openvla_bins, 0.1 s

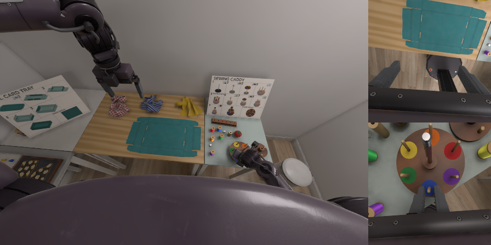R 332 213 743, 19 25 95, 83 48 -29, 17. L -229 -113 488, 0 52 85, 100 4 -3, 110. Base. Camera 821, 0 -52 -85

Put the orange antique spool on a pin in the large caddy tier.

128 125 125 128 128 128 39 128 128 128 128 128 128 255 128 128 128
